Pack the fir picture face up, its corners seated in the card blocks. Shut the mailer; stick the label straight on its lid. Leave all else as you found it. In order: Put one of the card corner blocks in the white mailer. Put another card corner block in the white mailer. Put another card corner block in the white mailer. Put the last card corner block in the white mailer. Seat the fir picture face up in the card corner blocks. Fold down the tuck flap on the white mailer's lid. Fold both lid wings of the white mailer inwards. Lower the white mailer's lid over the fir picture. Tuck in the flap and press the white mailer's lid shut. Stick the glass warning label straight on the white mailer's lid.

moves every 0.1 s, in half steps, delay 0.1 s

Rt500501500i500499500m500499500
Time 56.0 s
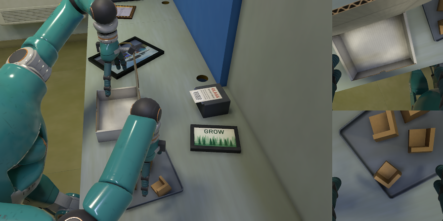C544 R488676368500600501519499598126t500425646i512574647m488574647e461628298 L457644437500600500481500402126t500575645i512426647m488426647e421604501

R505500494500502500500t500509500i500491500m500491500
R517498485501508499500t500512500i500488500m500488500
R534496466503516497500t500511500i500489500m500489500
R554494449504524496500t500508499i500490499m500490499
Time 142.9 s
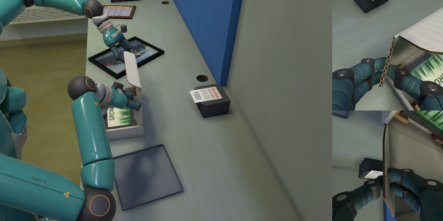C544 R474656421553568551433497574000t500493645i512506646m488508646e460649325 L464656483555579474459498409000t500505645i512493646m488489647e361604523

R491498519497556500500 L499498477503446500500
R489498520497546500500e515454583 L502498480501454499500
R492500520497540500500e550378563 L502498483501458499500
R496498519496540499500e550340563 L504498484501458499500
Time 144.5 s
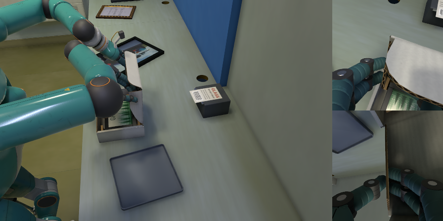C544 R473656427572568486517502598000t500492645i512507646m488507646e464607369 L464656477554578531548502412000t500505645i512492646m488490647e385614516

R500498489501456501500t500498500i500503500m500503500 L496500510497544500500t500503500i500497500m500497500
R501500484501444501500t500498499i500504499m500504500 L495502514497556500500t500504500i500497499m500497499
R504500481503438500500t500493499i500509500m500509500 L496500516497562500500t500510500i500492499m500493499
R505500480503436500500t500483499i500517501m500517501e523474390 L499498518494564500500t500514500i500487499m500489498
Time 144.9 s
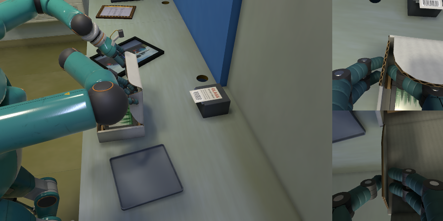C544 R473656425573568509487500599005t500487646i512509646m488510646e469603357 L464656479560579513520501402005t500509645i512488647m488485648e373610521

R505498480501436501500t500481499 L501496520496564499500m500489498
R501490479501444501500t500488500 L498490523497558497500i500495501m500493499
R492484473501454501500t500497500i500505500m500505500 L489480523499546499500t500503501m500500501
R486470471504470504500 L481464523496530502500m500503501
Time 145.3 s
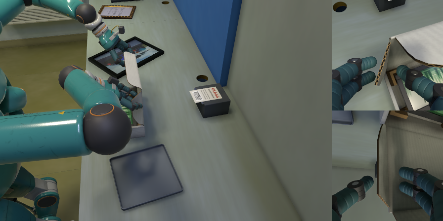C544 R473655422561568542445498583038t500470645i512525647m488525647e472598333 L463655482559579482474498403029t500522645i512477646m488475646e361603523

R485456469505486510500 L474454522495514506500i500501500
R495450473506504520500 L479450519489494515500
R513452480511518529500 L492454517482478525500
R529458486513530539500 L506460514480464533500m500501500
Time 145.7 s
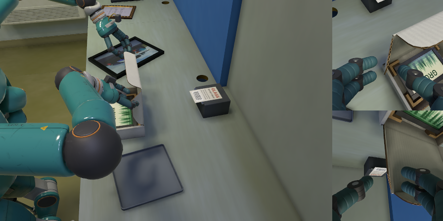C544 R470647415550570551435491576038t500471645i512527647m488527647e470592318 L458646486553580472464492407028t500523646i512478647m488477647e356598524

R538466489513538545500 L515466511479456537500
R535474492513542548500e493482488 L514472508480450539500
R527482498510544548500e497484500 L510476504481450540500
R514484505509546546500 L507482501484448540500
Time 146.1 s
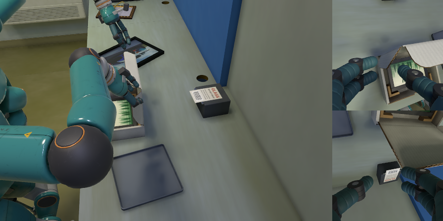C544 R477639413539580547464466587038t500471645i512527647m488527647e468587312 L460638489540588473499471404027t500523646i512478647m488478647e365597522

R502484513507546545500 L504490501487446537500
R493488516506548544500 L508502500490446537500
R491492519501550542500 L518514501491446538500
R495500517500550541500 L528522502494448536500
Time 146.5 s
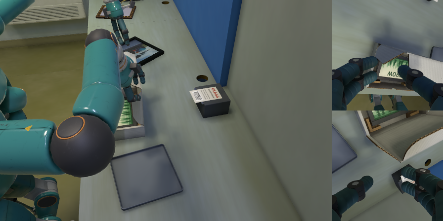C544 R478636415524588540510457590038t500471645i512527647m488527647e469586316 L461636489523594475544467417027t500523646i512478647m488478647e376596520

R501506517498550540500 L534524502497450533500
R509516514496548537500 L533522500499460524500e556498473
R516524509494546533500 L525516499501472517500
R517524505495538526500 L514508500500484508500
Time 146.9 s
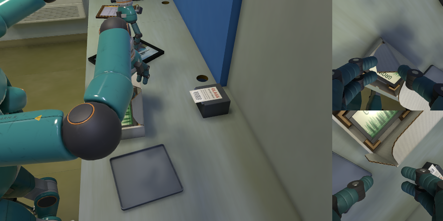C544 R477637418510594532554468578038t500471645i512527647m488527647e470587325 L467641489509597477577479440027t500523646i512478647m488478647e389597514

R513520501498526517500
R507512501497512509500
hold
R500500500500500500500
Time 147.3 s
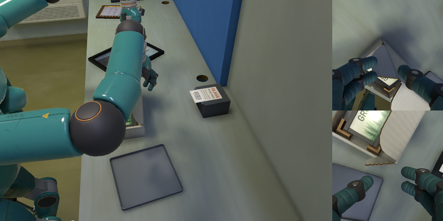C544 R480642419502596527572480566038t500471645i512527647m488527647e471590328 L469642489506597477582482446027t500523646i512478647m488478647e392597512

hold
hold
R501508501e500496500 L500506500
R500518503 L497518500
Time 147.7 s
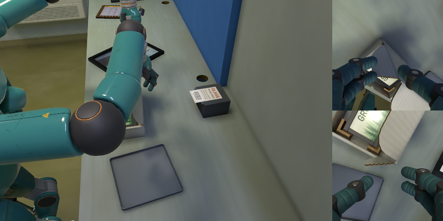C544 R480642419502596527572480566038t500471645i512527647m488527647e471590328 L469642489507597477582482446027t500523646i512478647m488478647e392597512

R497532506501498499500 L494534500
R497544509 L493544502499500499500
R496544510503498500500 L491544495
R492530512504498498500 L491530486499500499500
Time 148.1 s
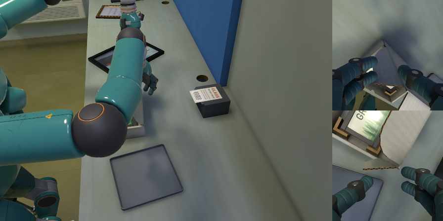C544 R480648420503596528572479566038t500471645i512527647m488527647e472592329 L468648489507597477582481446027t500523646i512478647m488478647e391600514

R491514513506498497500 L492514479497500497500
R488506513 L494506475497500497500
R486502515504500498500 L495502470497500497500
R485500516506500497500 L493502469497502497500
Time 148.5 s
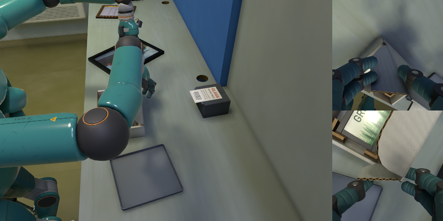C544 R478653423503595531571476567038t500471645i512527647m488527647e472595330 L466653485508597476582479446028t500523646i512478647m488478647e389602515

R482502513506498497500t500501501 L491504472496502496500
R479502513507498496500 L486504474494502495500
R473506508510496493500t500502500 L478508477491502492500t500500499m500503499
R465512500515494490500t500503500 L468512481488504489500
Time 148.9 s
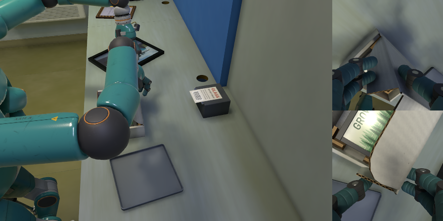C544 R474653426505594535569472566039t500470646i512527647m488527647e472595330 L465653479511596473580475446029t500523646i512478647m488476647e387603516

R457518496519492488500e498508468 L459518486487508488500m500504499
R453522492521492487500 L454524490487510485500m500504499
R453526492522490485500t500502499 L454530493485510483500m500504499
R453534492522488485500t500502499 L454536493484510482500i500501500m500503499
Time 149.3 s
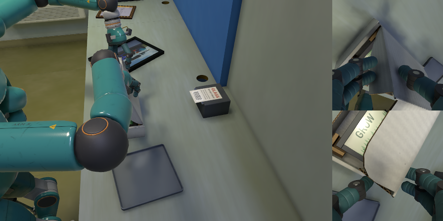C544 R466656425511588547562457565038t500472646i512527647m488527647e472597324 L457656476519592465574463444029t500524645i512478647m488476647e375604520

R459536491521486484500 L460536493487512482500t500496499i500504499m500504499
R460540493519484485500 L464538494488514483500t500492498i500506498m500506499
R466544493519484482500 L467542494488514481500t500490497i500507498m500508498
R470546494519484477500 L470544497489514476500t500492498
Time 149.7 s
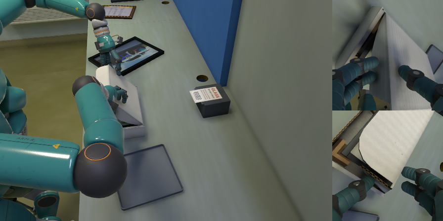C544 R456664423515578561550441563037t500473645i512527647m488527647e471607317 L449664475527584454563448442027t500523645i512481646m488476647e362606523

R474544492519482474500t500501500 L473544499494516475500t500495499
R480542489516482474500t500499500 L477542504496516475500t500498500i500499501m500505499
R487536488512486478500 L482536508496512477500t500499500i500497501
R491524489509490484500e487528479 L489526509498508484500t500499500m500502500
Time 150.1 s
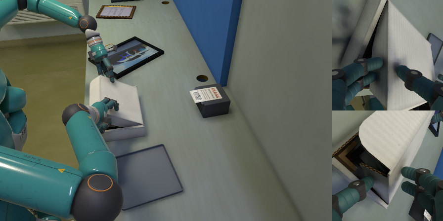C544 R450673421519566573530425560037t500473645i512527647m488527647e468621310 L443673474536576445545435439022t500521644i512485645m488478646e353609524

R496514493504494490500e494514489 L493516507500504492500t500499500i500497501
R499506499501498496500e497508497 Lt500499500i500497501m500501500e500496500
Lt500499500
Lt500499500m500499500
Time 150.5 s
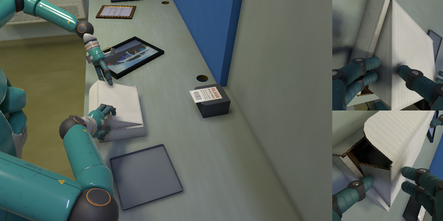C544 R449677420520561577520421558038t500472645i512527647m488527647e466626307 L442676475540572443537431438025t500523645i512482646m488478647e350610524

Ri500498500m500499500 Lt500501500m500501500
R500496497t500502500m500498500 Li500499500
R501492493t500510498i500492498m500492498 Lm500501500
R502478486499502501500t500503499i500497499m500497499
